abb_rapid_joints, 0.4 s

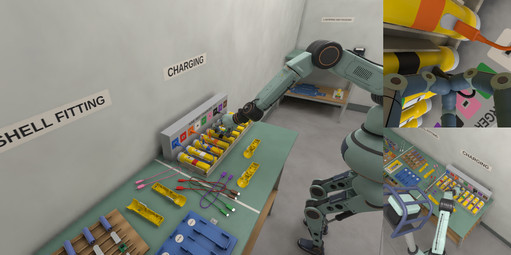R joints -32 50 85 -106 29 130, 653 303 73, 77 -2 -64, 64 -7 77, 0, tips 0 -4 130, 9 5 133, -7 7 132. Torso joints 268. Base. Camera 192 1131 679, 51 -67 -53, -81 -59 -4
MoveAbsJ [-31.9,50.2,84.7,-105.5,29.0,129.8], vmax, fine, tool0;
g_MoveTo 0.4;
Set_thumb [0.0,-4.2,129.7];
Set_index [9.1,5.4,132.7];
Set_middle [-7.1,6.9,132.2];
Set_torso [267.9];
Set_base [0.0,0.0,0.0];

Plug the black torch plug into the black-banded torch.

MoveAbsJ [-31.8,49.8,84.8,-104.4,28.8,128.3], vmax, fine, tool0;
g_MoveTo 0.0;
Set_thumb [0.0,0.4,126.3];
Set_index [-5.3,-3.4,121.5];
Set_middle [5.8,-3.1,121.5];
Set_base [0.2,0.0,0.0];
